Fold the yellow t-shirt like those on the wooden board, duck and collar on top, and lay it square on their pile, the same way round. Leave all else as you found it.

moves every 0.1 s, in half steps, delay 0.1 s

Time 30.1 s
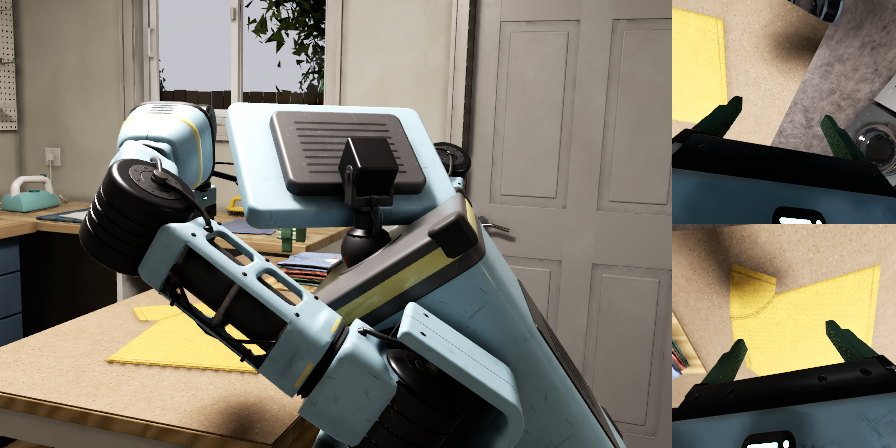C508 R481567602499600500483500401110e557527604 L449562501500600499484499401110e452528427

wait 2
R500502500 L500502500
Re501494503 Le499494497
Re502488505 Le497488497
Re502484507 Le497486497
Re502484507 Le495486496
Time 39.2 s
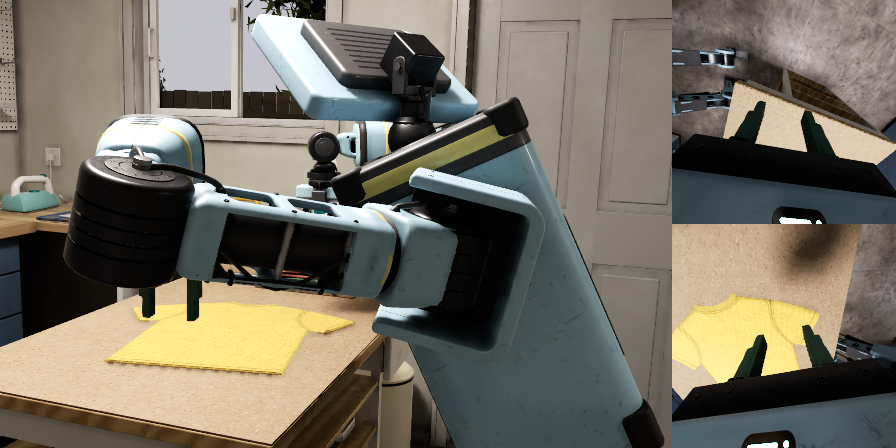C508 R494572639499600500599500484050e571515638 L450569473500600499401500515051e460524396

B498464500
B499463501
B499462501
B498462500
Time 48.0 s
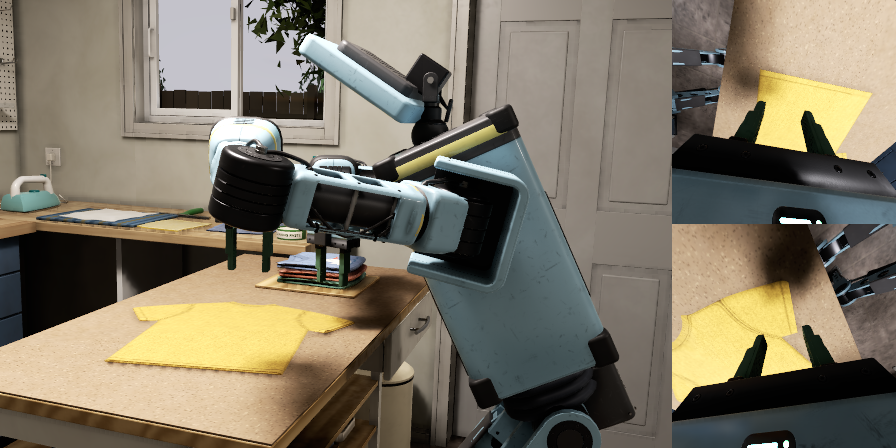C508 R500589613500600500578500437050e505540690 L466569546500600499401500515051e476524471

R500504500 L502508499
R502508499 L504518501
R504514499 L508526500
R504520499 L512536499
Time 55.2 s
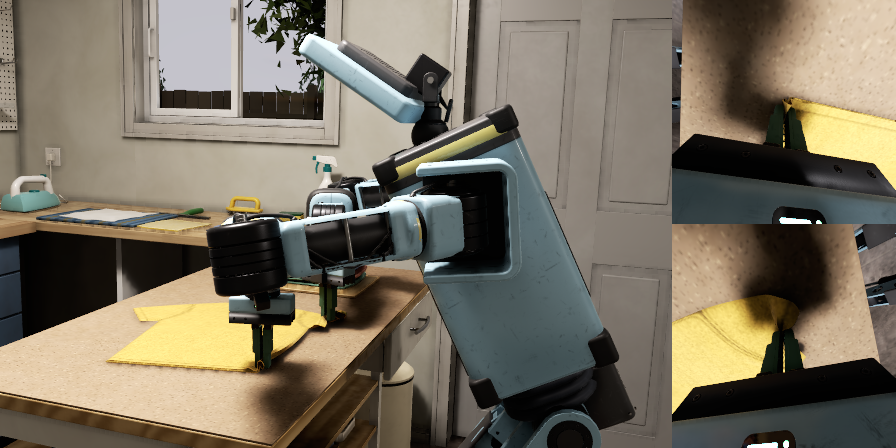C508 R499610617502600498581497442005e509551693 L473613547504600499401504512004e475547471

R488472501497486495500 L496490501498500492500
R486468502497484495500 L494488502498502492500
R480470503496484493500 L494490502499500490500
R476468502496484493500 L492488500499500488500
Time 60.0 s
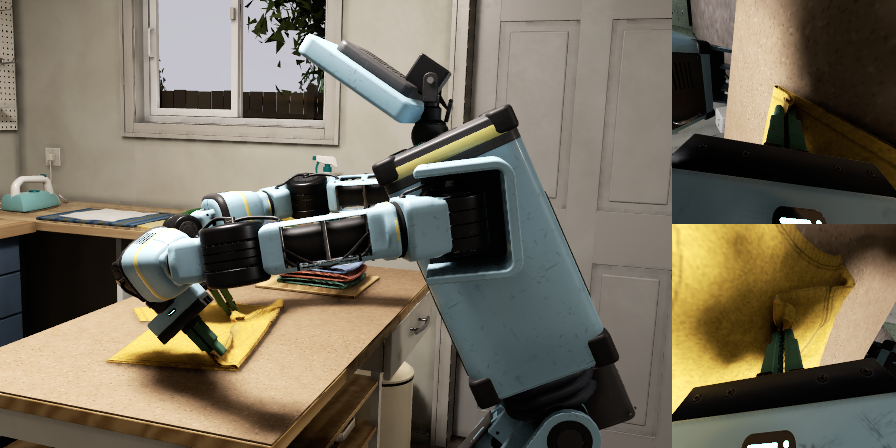C508 R445610624545587520579450536004e486547649 L453610549571570491430571508003e466552500

L500500500
hold
hold
hold
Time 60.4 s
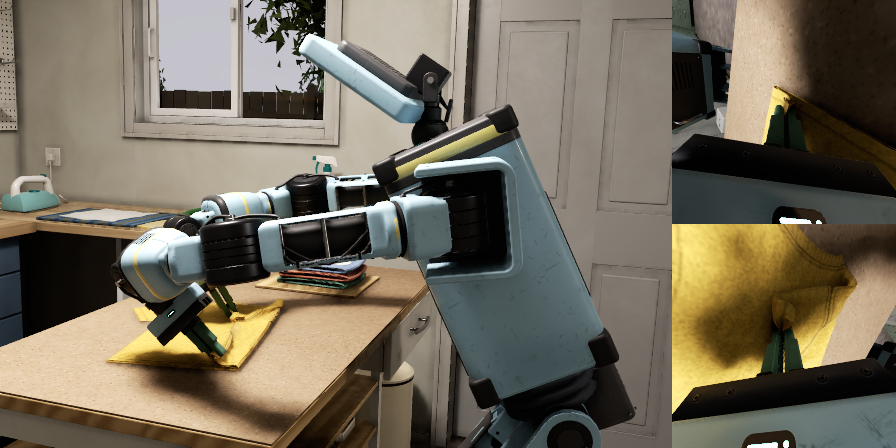C508 R445610624545587521579450536004e486547649 L453610549571570491431572508003e466551501

R500500500500500500509 L498500501500500500510
R498498501500500500512 L498498501501500502513
R498498499499500502500 L496496501501500504500
R495498497 L492496500502500506500
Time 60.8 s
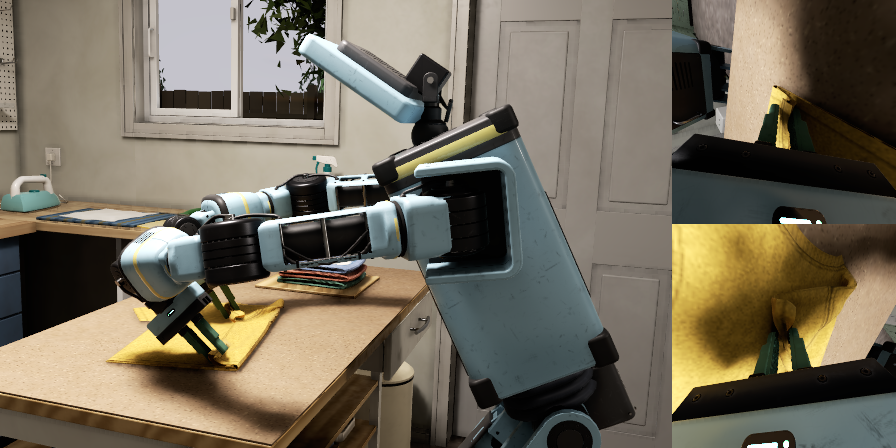C508 R445610624545587521579450536016e486547649 L453610549570571491430571508016e466551501

R493498498497500505500 L490498501502500508500
R491498496497500505500 L490500501501500510500
R488500495498500507500 L488500501501500512500
R485500491496500509500 L484500502502500514500
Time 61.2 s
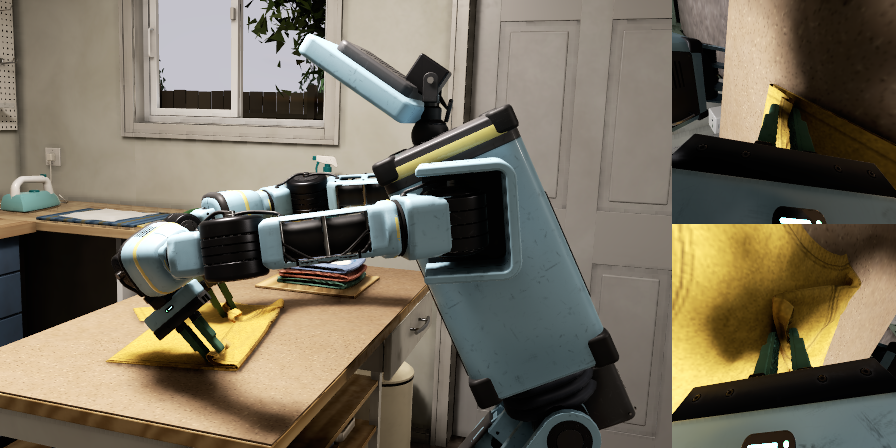C508 R443610623542589520581454537016e486546650 L451610550566575492425566509016e466550500

R483500492495500512500 L482500503503500518500
R481500490493500512500 L482502503503500520500
R480500489493500512500 L480502503501500520500
R479500491495500512500 L478500502501500520503
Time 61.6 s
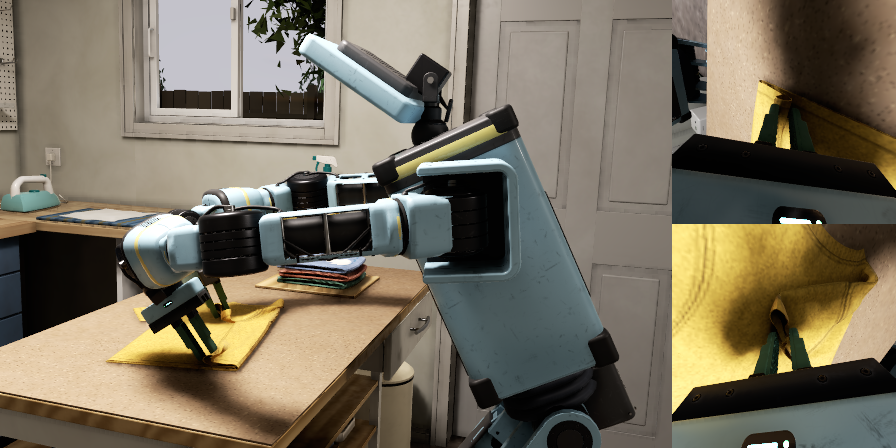C508 R439610621534593516584463539016e486546651 L447610550555583493417555510016e466548497

R479500491495500514500 L478498502503500520503
R479500491493500514503 L478498504503500520500
R479496491493500514500 L476496504503500520500e501480489
R479492491493500514505 L476490502503500520503
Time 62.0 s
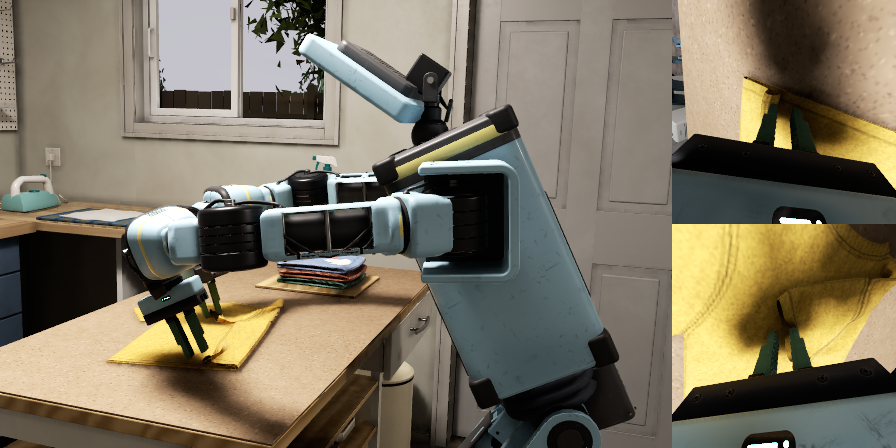C508 R435610619524596512587473541019e486545652 L442610551541591495410541511019e466545495

R479486489491500515500 L474484503501500520500
R479482489491500515504 L474482503501500520504
R481478490495500514500e503480510 L474480505503500520500
R483478490495500512504 L474478503503500518505
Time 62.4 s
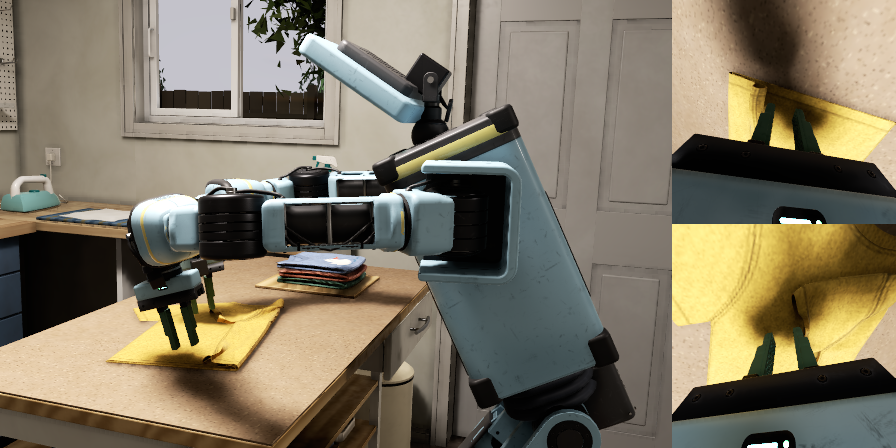C508 R430606617513599506590485542026e486543654 L436606552527596496404527512026e466541492

R483476492494500510500 L476476502502500516500
R484476494496500507507 L476474502502500514506
R486472493498500507500 L476472504502500514500
R486470493498500507506 L476468504502500516506
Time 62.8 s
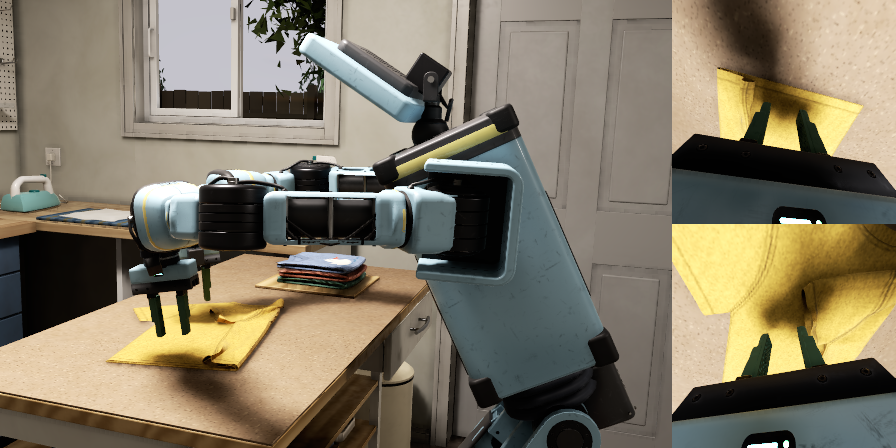C508 R426601615507600503590493542037e487540655 L430601552515599498402515512037e467537491

R488468495498500507500 L478466502502500514500
R488468495498500507505 L480468501501500512505
R490472494497500505500 L482472503501500510500
R491476496497500503500 L486476502503500510500
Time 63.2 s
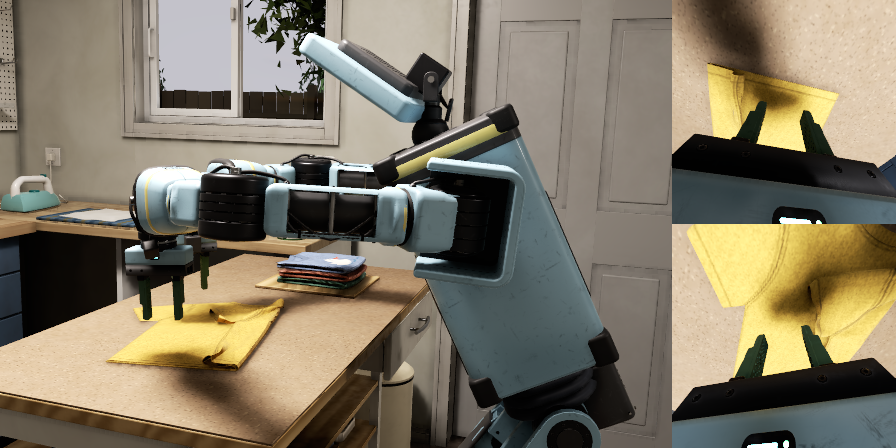C508 R424594614501600501591498542048e487537656 L426594553504600499401504512048e467533490

R493482498499500502500 L490484501
R497488497 L492488500501500504500
hold
R500498500 L498498501501500502503
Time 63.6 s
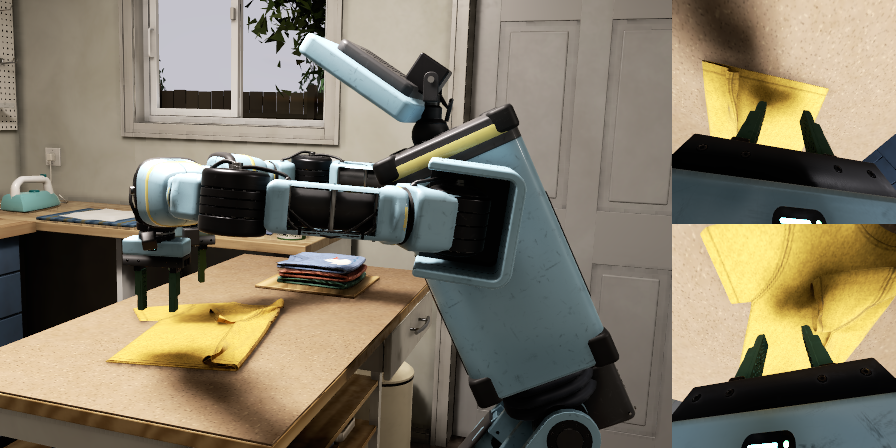C508 R423591613500600500591500542048e487535655 L423590553500600500401500513048e467531490

hold
hold
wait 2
B504501500
B515504500
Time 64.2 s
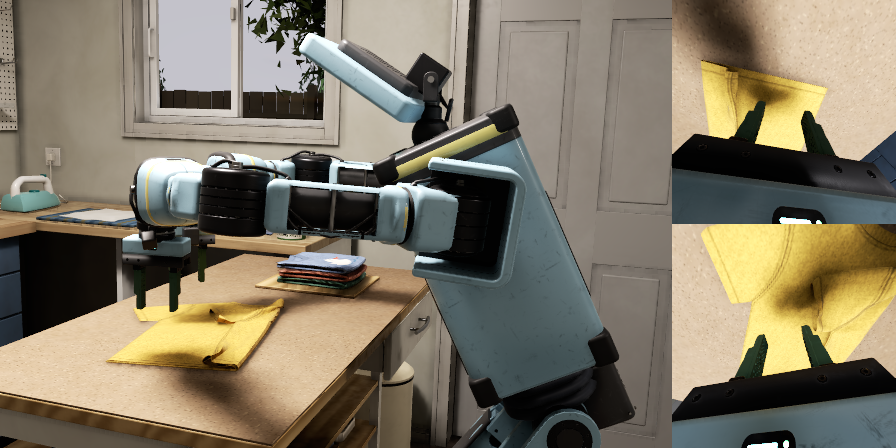C508 R423590613500600500591500542048e487535655 L423590553500600500401500513051e467531489

L498502501 B530509500
L492506500499500498500 B543512500
B548513500
B544512500
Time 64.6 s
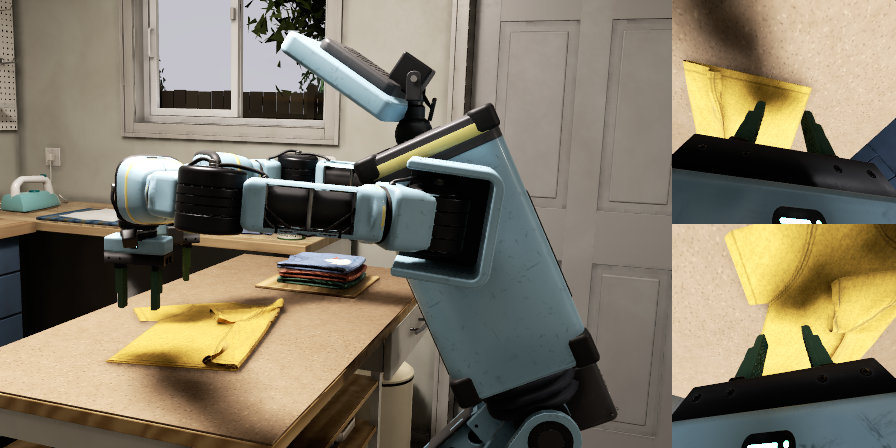C508 R411590612500600500591500542048e475535654 L412590552499600500401499513051e455531488

B533510500
B518506500
R506496500
hold
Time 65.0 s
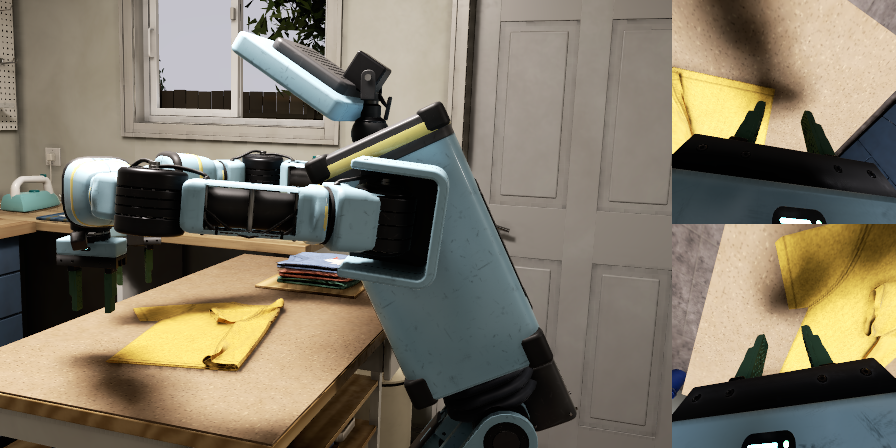C508 R394591609501600500591499542048e459535652 L395591550500600500401500513051e440531486

hold
hold
hold
hold
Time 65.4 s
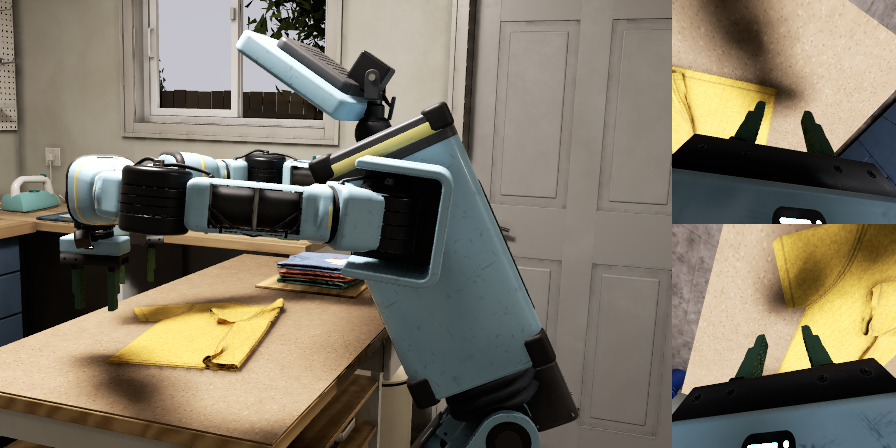C508 R396590610500600500591500542048e459535652 L396590550500600500401500513051e440531486

hold
hold
hold
R499504502 L501504502
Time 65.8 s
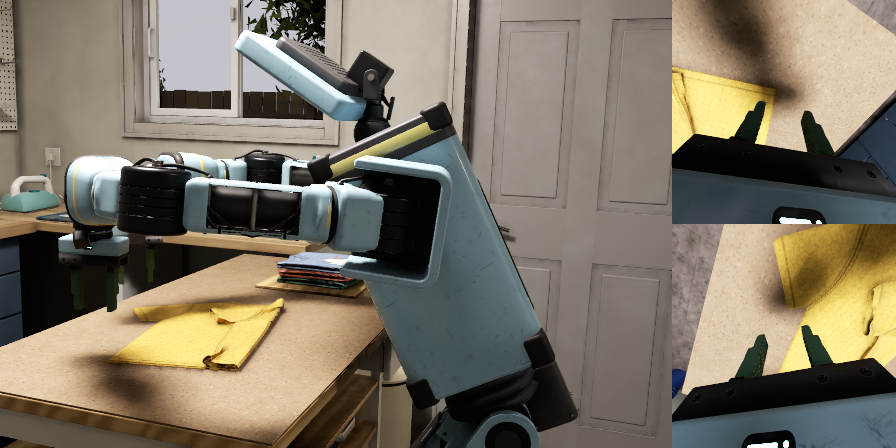C508 R395590610500600500591500542048e459535652 L396590550500600500401500513051e440531486

R500508506 L503508503
R500516515 L505516505
R499524519 L508524506
R496530526 L508532508
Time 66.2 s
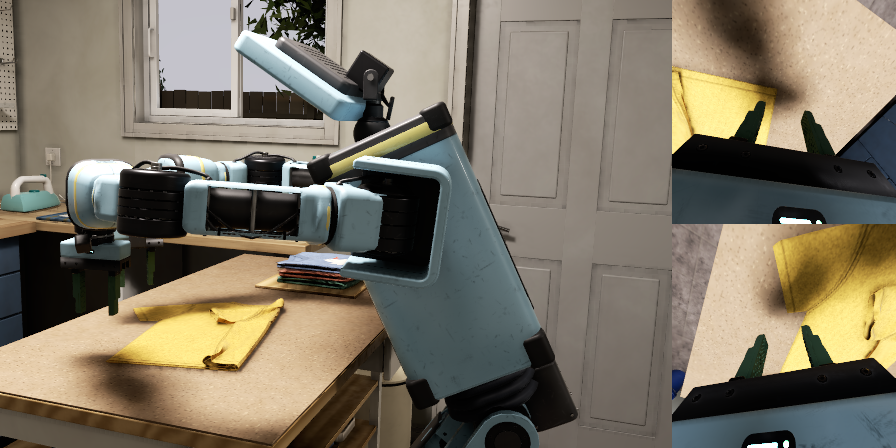C508 R395593612500600500591500542048e460536653 L397593551500600500401500512051e440532486

R497534530 L509536510
R498538532 L511538512
R496540532 L514540513
R496540532 L513540511
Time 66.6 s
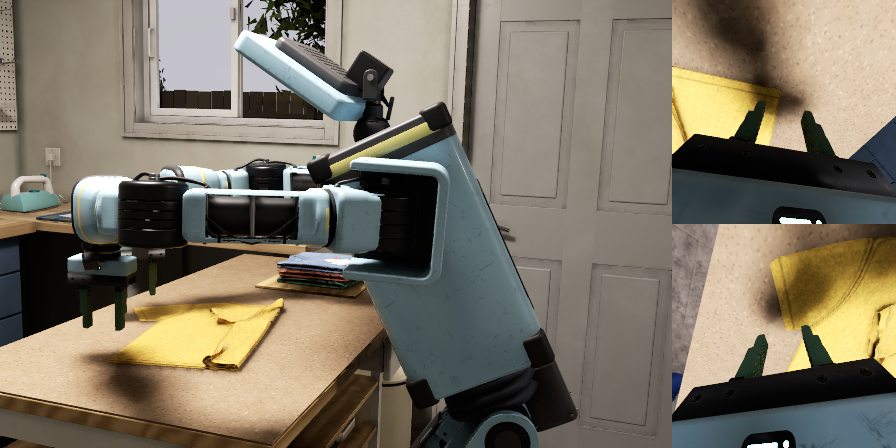C508 R394601618500600500591500542048e460540656 L399601553500600500401500512051e440536487

R497536530 L511536512
R498530525 L509530510
R497526521 L508526508e499506504
R498518515498500501500 L506518507
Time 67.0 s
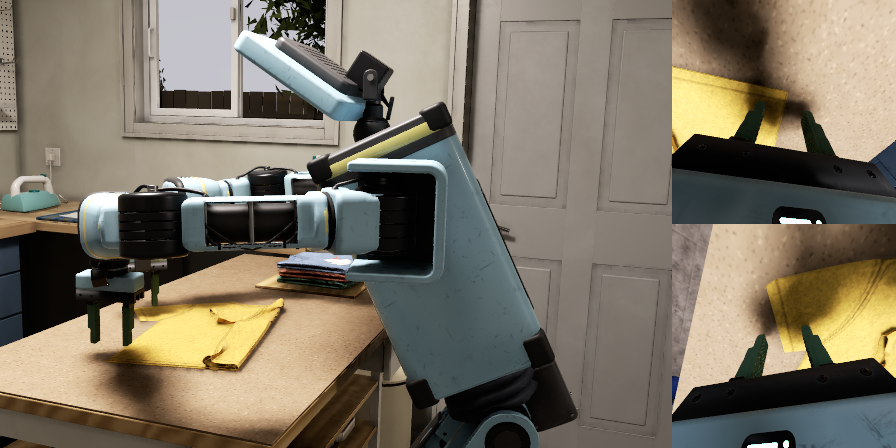C508 R394608624500600500591500542048e462544659 L402608555500600500401500513051e439540489

R500512508 L503510503
hold
hold
L500502500
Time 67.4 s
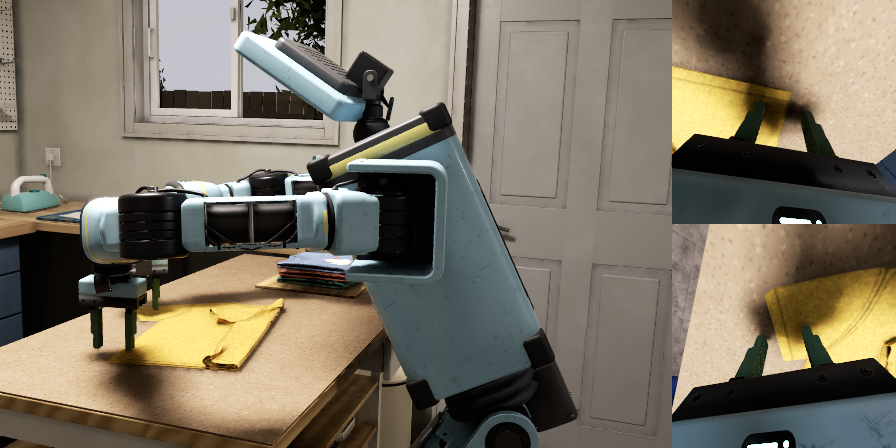C508 R394611626500600500591500542048e462546660 L402610556500600500401500513051e439541489

hold
L500500500
hold
R500502500 L500500500
L500504500
R500506500 L502508499
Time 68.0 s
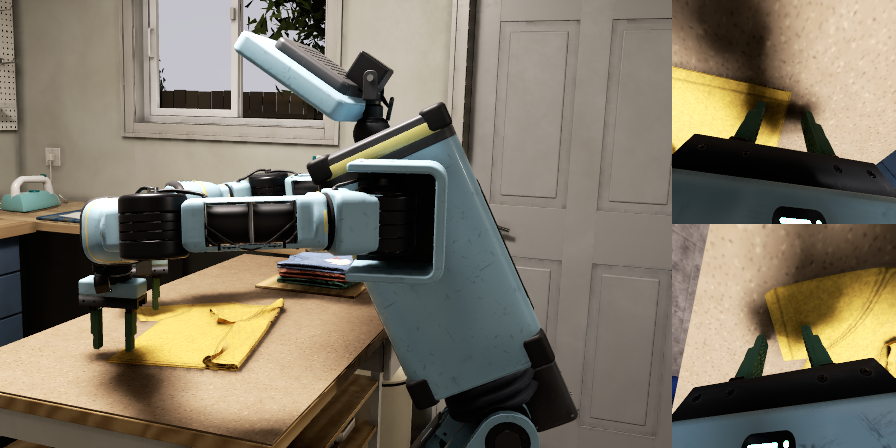C508 R394611626500600500591500542048e462546660 L402611556500600500401500513051e439541489

R500510500e499498496 L502510499
R500514500 L502512499
R498512501 L500512500
R500514500 L502512499
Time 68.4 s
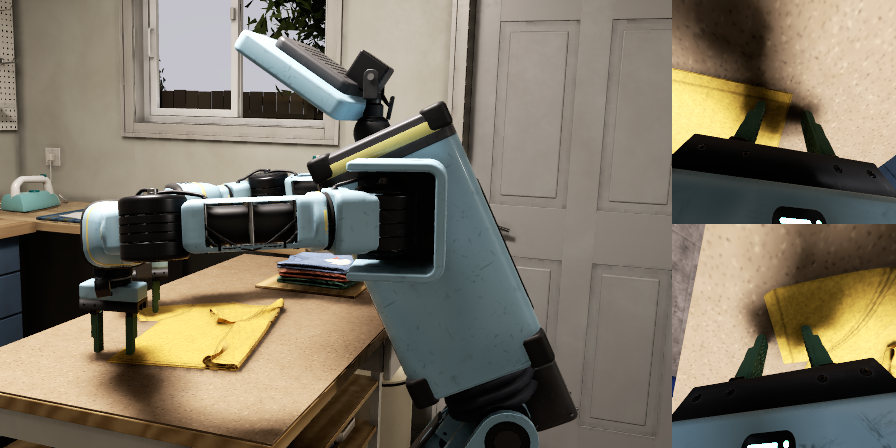C508 R394612626500600500591500542048e462546660 L403612556500600500401500513051e439542489

R500510500 L500508500
L500506500
hold
hold
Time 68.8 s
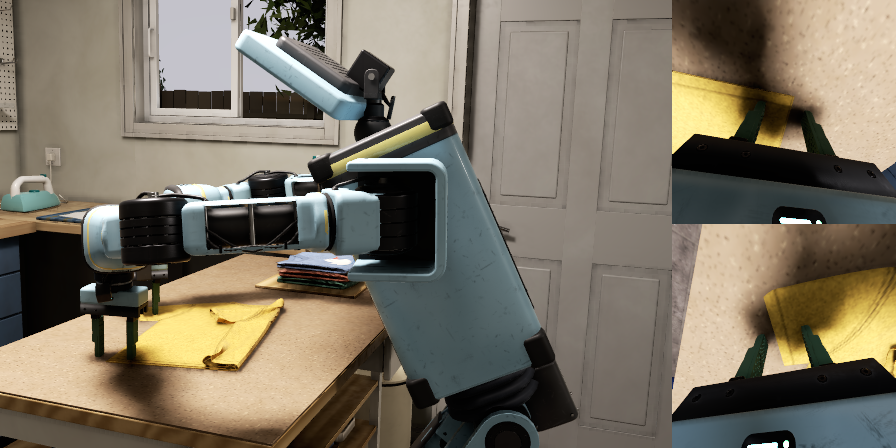C508 R394613626500600500591500542048e462547659 L403614556500600500401500513051e439543490

R502508501500500500497 L502502499500500500495
R503506503500500500494 L502504499500500500491
R502506501 L504504499
R502506501499500502496 L502504499500500500496
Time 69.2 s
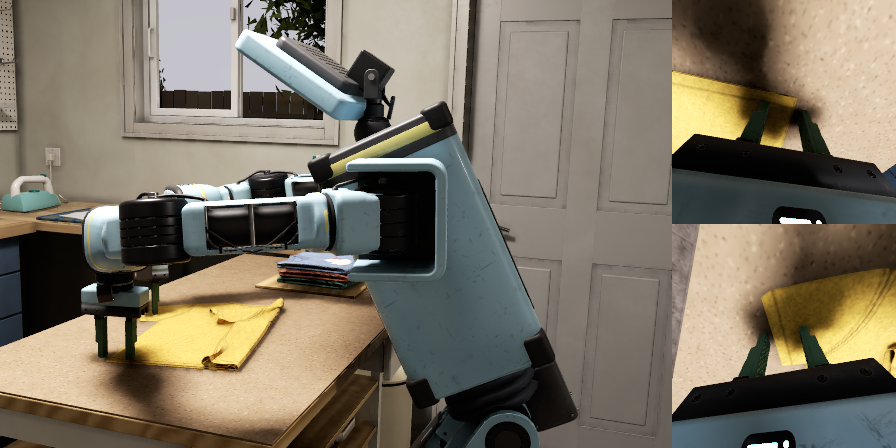C508 R394613626501600500591499542042e462547659 L404614556500600500401500513042e439543489

R505506503 L504504499
R505506503500500500496 L504504499500498500496
R505506503 L504504499
R505506503500500500495 L504504499500500500495
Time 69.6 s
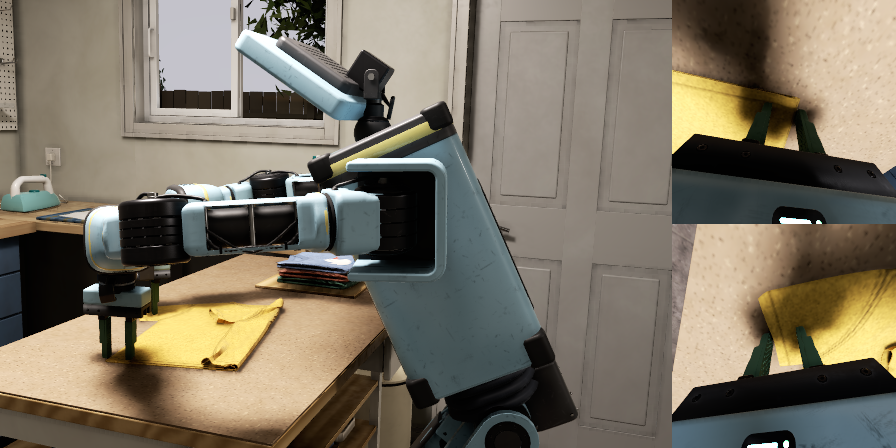C508 R395613627500600500591500542034e463547661 L404614556500600500401500512034e439543489

hold
R505506503498500501496 L504504499500500500497
R505506503 L506504498
R505508503500500500497 L504504499500500500496
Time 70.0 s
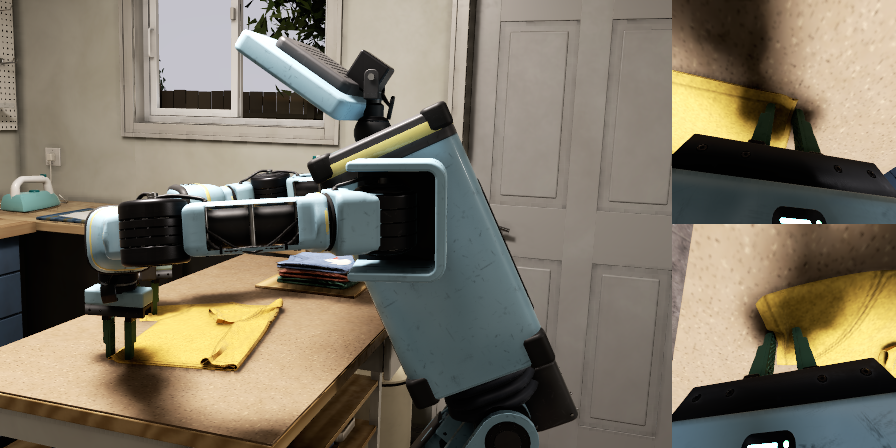C508 R396613627500600500591500542025e463547662 L405614555500600500401500512026e440543488

R505508505 L504504499
R505506505500500500496 L504504499500500500496
R505506505 L506504498
R505508503500500500496 L504504501500500500496
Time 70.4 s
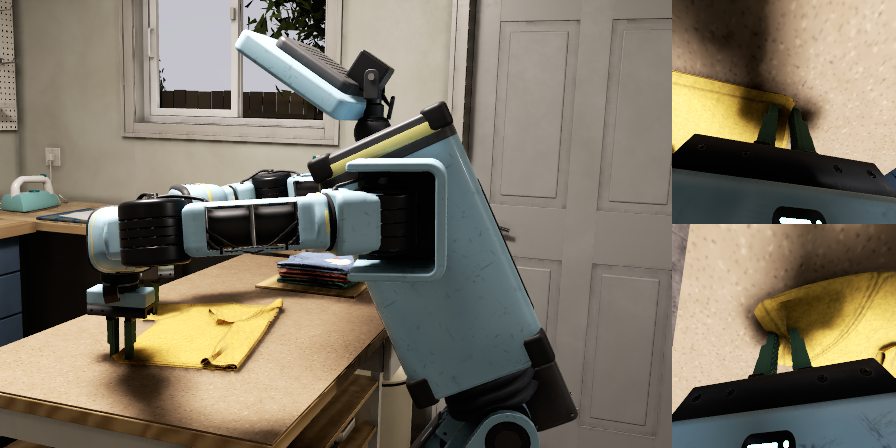C508 R397613627500600500590500543017e464546663 L406614555500600500401500512018e440543487

R505506505 L506504500
R505506505499500498493 L506504498500500500493
R508506506499500498493 L508504498500500500493
R509508504 L508504498
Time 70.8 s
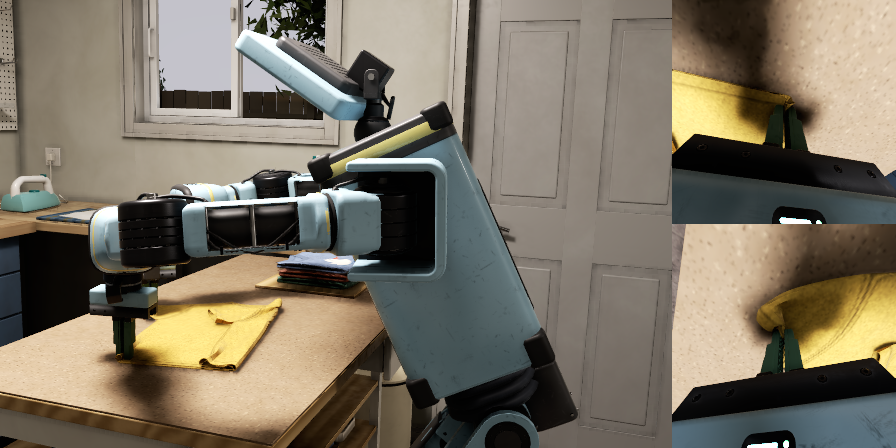C508 R398613628500600499591500542004e464546665 L408614555500600501401500512005e440543487

R507506504
hold
hold
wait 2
R503504503502502499500 L502502499
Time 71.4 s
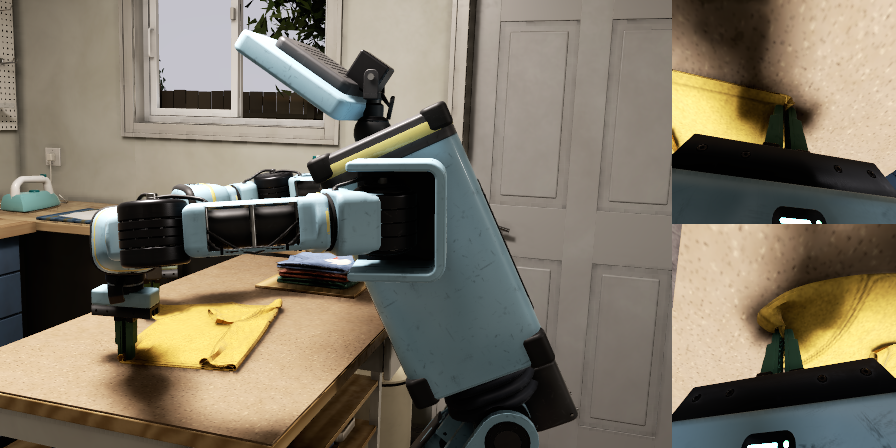C508 R398613628500600499590500543004e465546666 L408614555500600501401500512005e440543486

R503502503 L502500499
R502498501500502500500 L500498500498500501500
R502494501499504502500 L500496500499500502500
R502490501499506502500 L500496500501500504500
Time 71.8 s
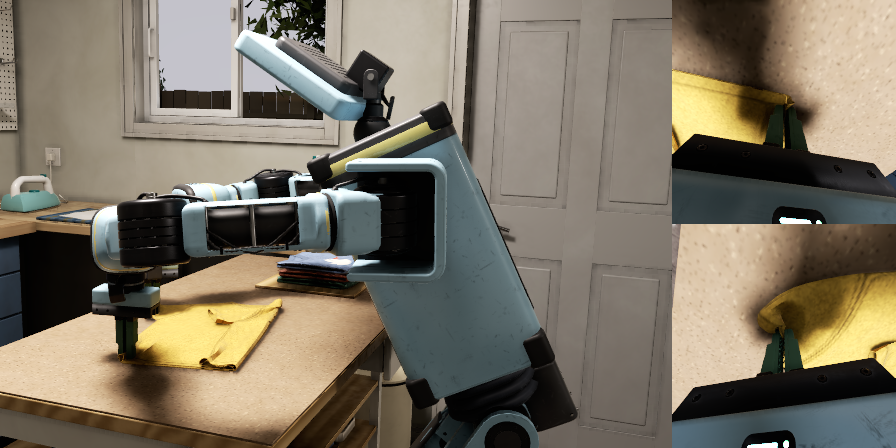C508 R399613628500600500591501541004e465546666 L409614555499600500401499512005e440542486

R502486499499508502500 L500496500502500506500
R502482499499508504500 L502494499502500506500
R504480501499510504500 L502492499500500506500
R508478500499512504500 L502492499500500508500
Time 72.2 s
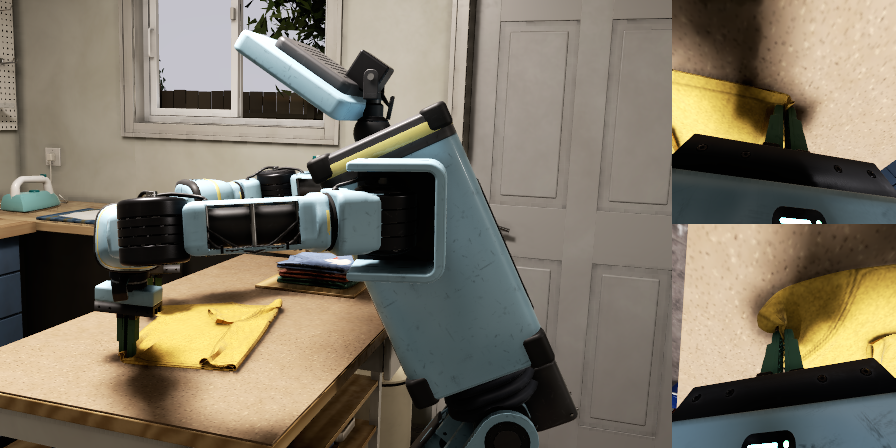C508 R399609629496600499593504536004e466545669 L409613555495600501401495512005e440542485

R510476497497512505500e506482517 L504492499502500508500
R512472499497512505500 L506490498503500510500
R516472498497514505500 L506488500501500510500
R520472499498516507500 L508488500501500510500
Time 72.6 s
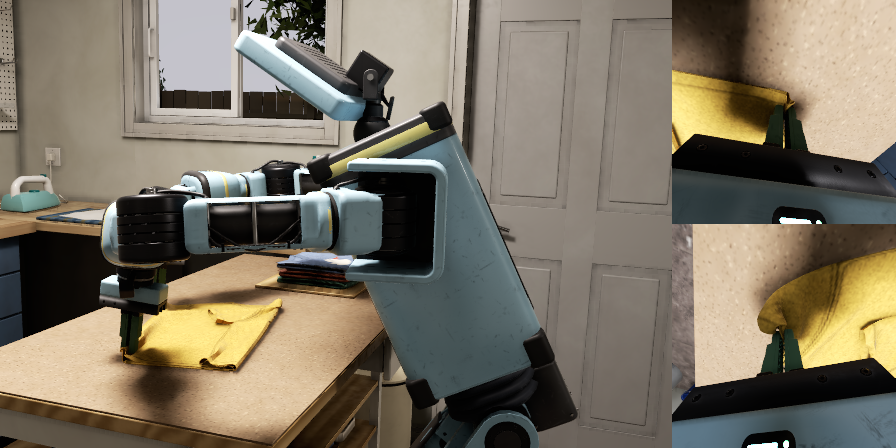C508 R402604628492600498596508526004e468541673 L410611555488599502401488512005e441540482

R524470498498516509500 L510490499501500512500e503486489
R530470496500518508500 L512490499501500512500
R534472495500518506500 L512488499501500512500
R538474496498518507500 L516490498501500512500
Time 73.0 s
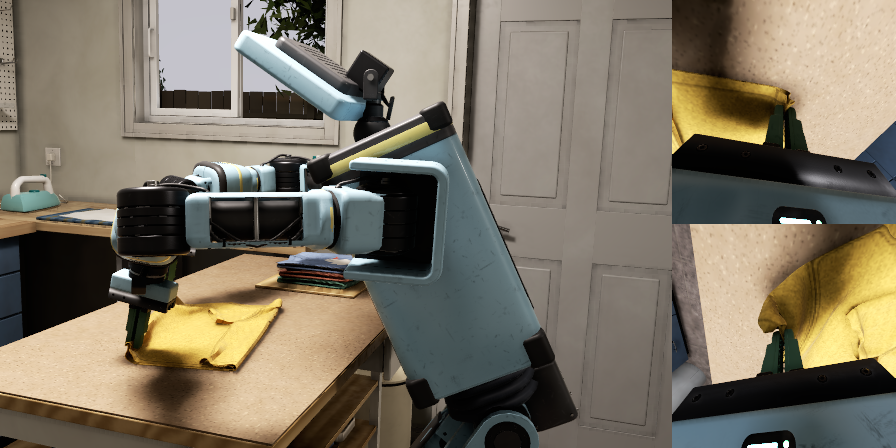C508 R408597627486599498598514513004e472538679 L412608555480598503403479512005e442538480

R541476498498518509500 L516490498502500514500
R545478497500520508500 L518490497502500514500
R548482494500520508500e521484524 L520492497502500514500
R552486493500520508500e520482522 L520494497502500514500
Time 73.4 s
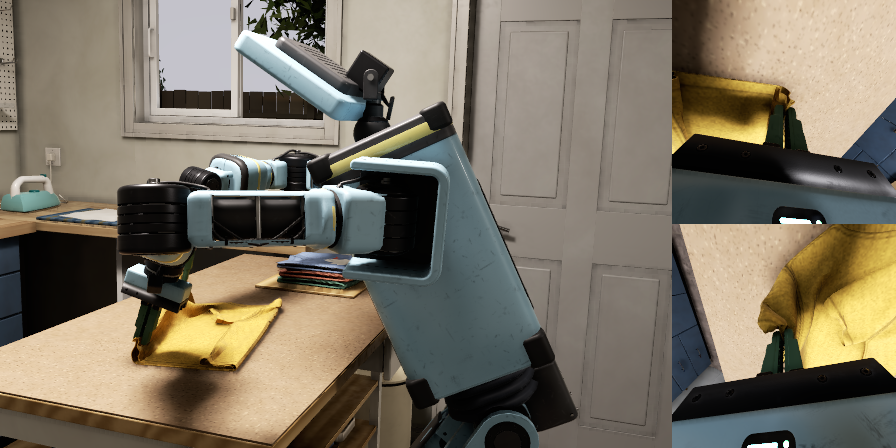C508 R417592626479598500598521499004e477536685 L416606554469595504406469512005e443537478

R552490495502520508500 L520494497502500514500
R552494495503522510500 L520496497502500514500
R552500495501522510500 L520500497502500514500
R550504495502520508500 L520500497502500514500
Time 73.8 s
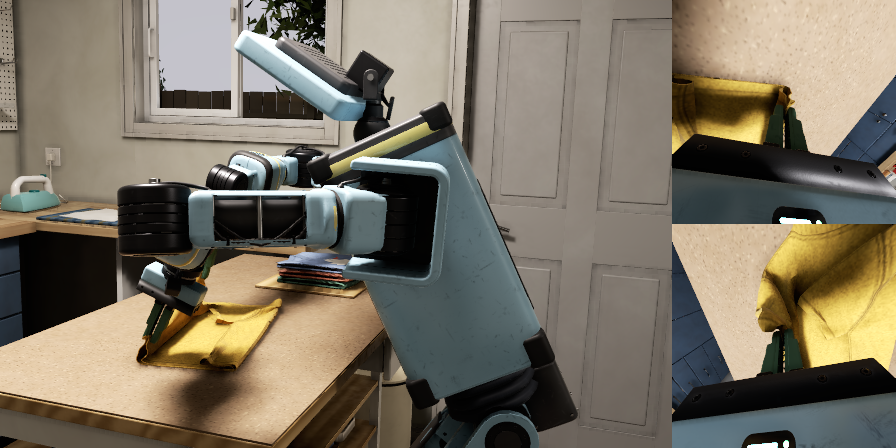C508 R429590625472596505594529484004e480533689 L420605553459591505410459511005e443536475

R548508496502520508500 L520500499502500514500e499496504
R546514494502520508500 L518504497501500512500e499500504
R544516495502520508500 L516504498501500512500
R538518496504518507500 L516506498502500514500
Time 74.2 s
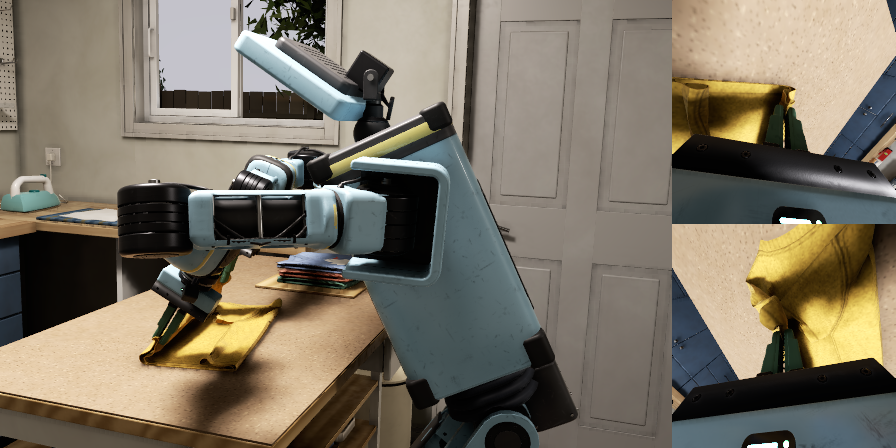C508 R439592624467594511589535470004e482534691 L425605553450586506414450511005e443537475

R534522495504518507500 L514508498502500514500
R530524496504518507500 L512508499501500512500
R526524497503516505500 L510508499501500510500
R522526496503516505500 L508508498501500510500
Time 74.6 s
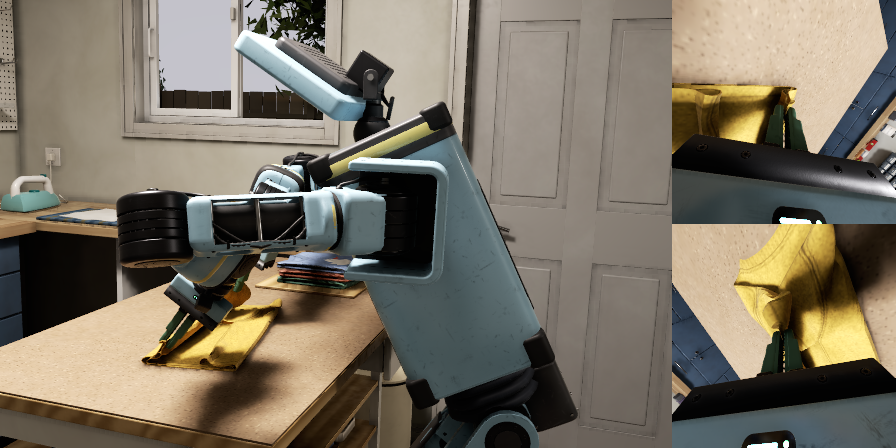C508 R447597623463591518582541459004e479537689 L428607553442581507420441510005e443540476

R518526497503516505500 L506508498501500510500
R514524498503514505500e486512485 L506508500501500510500
R510522499503512505500 L506508500503500510500
R508520500503510505500 L504508499502500508500
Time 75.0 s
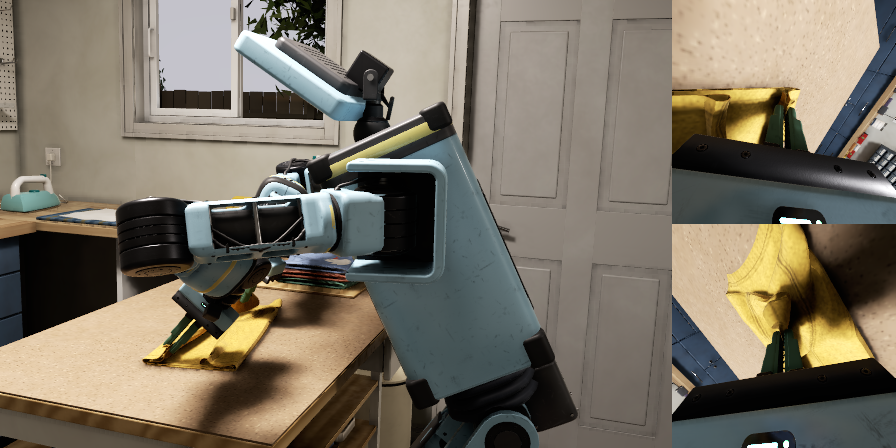C508 R450603623462589525575545452004e476540685 L429608553436576508425435510005e443543478

R508520498503510503500 L502508499500500506500
R504518499501510504500 L502506499500500506500
R502516499501508502500 L500504500502500506500
R500512500502506501500 L500504500501500504500
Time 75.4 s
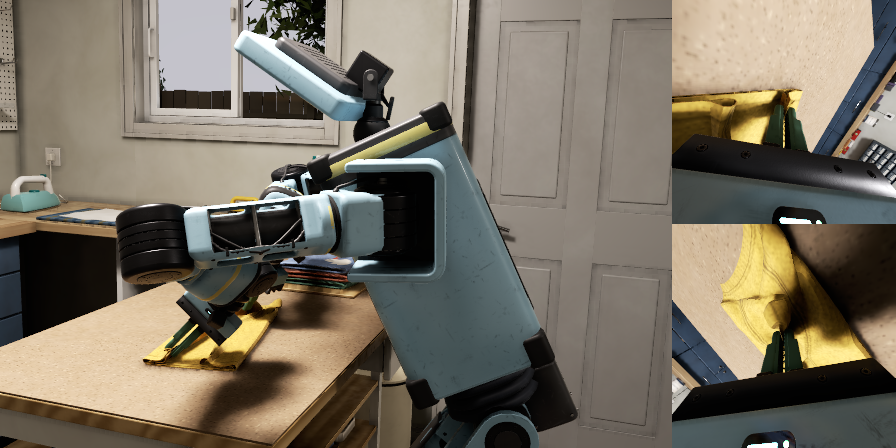C508 R452607622461588529570548447004e474544682 L430610552432573509428431509004e442545479

R500510500502504501500 L500504500499500504500
hold
R500504500500502500500 L500502500
R500502500
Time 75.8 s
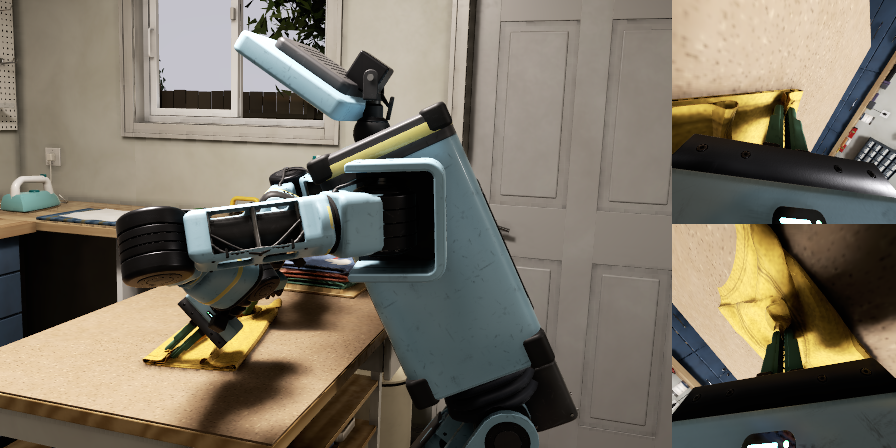C508 R452609622461587531568550446004e473546681 L429610553430571509430429509004e442546479

hold
hold
L504500499
R502500499 L506500498
L508500500
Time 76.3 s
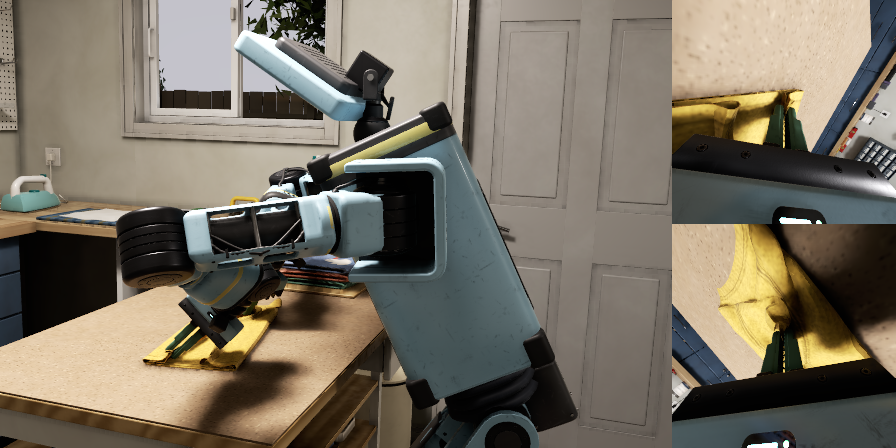C508 R452609622462587531567550445004e473546680 L430610552430571509430429509004e442546479

R501500498500500500509 L508500500500500500509
R503500497 L506500500
R503498497498500499508 L506500498501500498505
R503498497497500497500 L506498498501500496500e500490500
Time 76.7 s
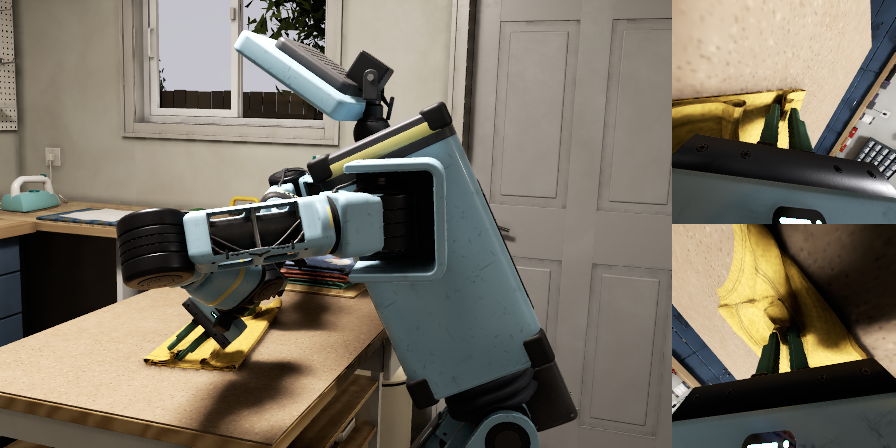C508 R452609622462587531568549445016e473546680 L432610552430571509430430509016e442547480

R503498497497500495500 L504498499498500494500
R505498497495500495500 L506500500497500490500
R509500494494500493500 L508500500498500486500
R512500491493500489500 L510500499499500482500
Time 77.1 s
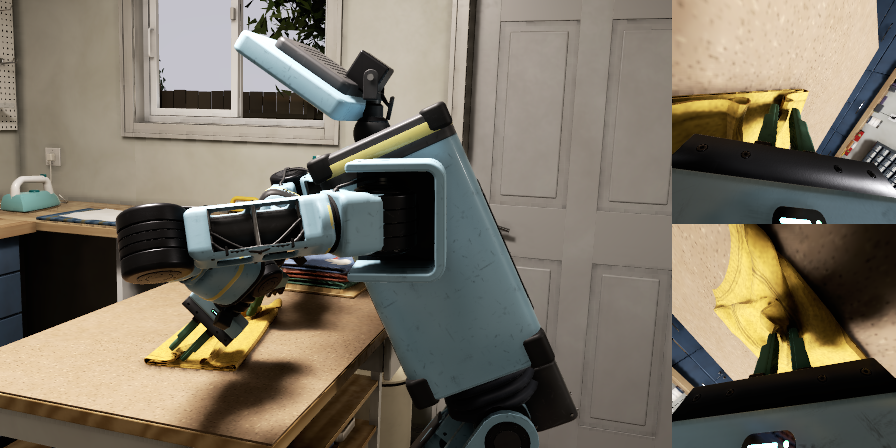C508 R454608621465589528569545444016e474546681 L433610552435575508425434510016e442545479

R512500489491500488500 L514500498499500480500
R513502488488500487500 L515502496496500476500
R516502490488500485500 L516502498495500474500
R517502487488500485500 L516500498497500472500
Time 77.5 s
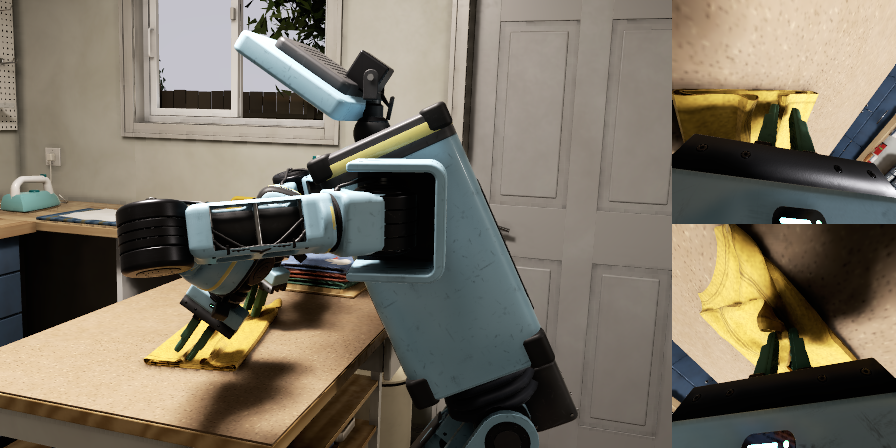C508 R456609618474594521573533441016e475546683 L436610551448585506415448511016e443543477

R517500485488500485503 L516500498497500472500
R517500487488500487500 L516498498497500474500
R515500488491500488500e504496507 L516498498498500478503
R514496490491500488500 L514494498497500480500
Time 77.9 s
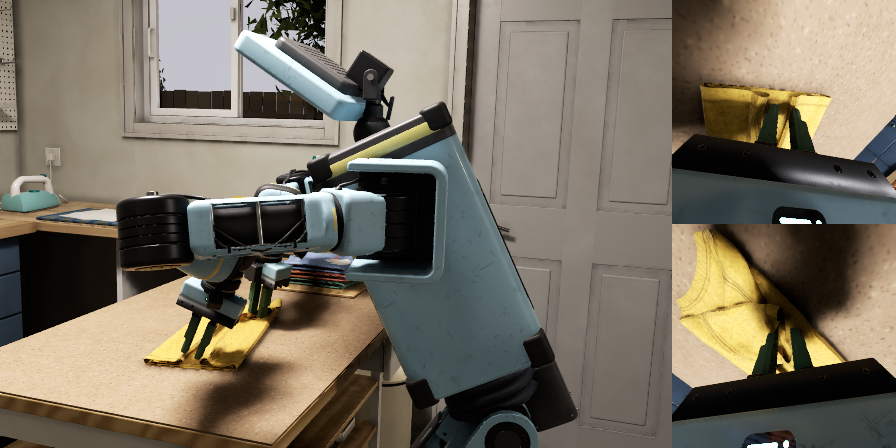C508 R460609616484598512576520438019e477547685 L440610551466594504407466512018e443541475

R513492488491500488504 L514492498497500482503
R514486490491500488500 L513486501498500484500e499484498
R512480491491500490503 L512482499498500484504e500478500
R511478493494500491500 L512478499498500486500e501484498
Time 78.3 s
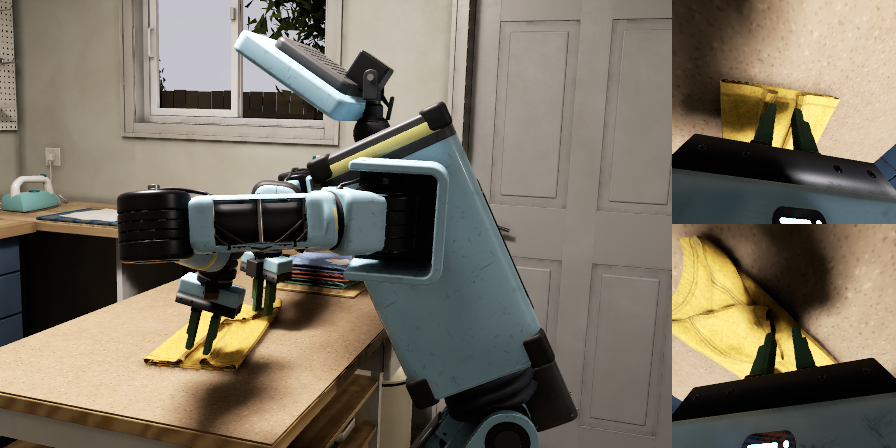C508 R463606613493600505577509437026e478546686 L443608551479598502403479512026e444538475

R507476494494500493504 L510476497499500488504
R501470498497500495500 L509472496499500488500
R497464503499500496504 L508470492499500488504
R493458506497500497500 L505464488499500488500
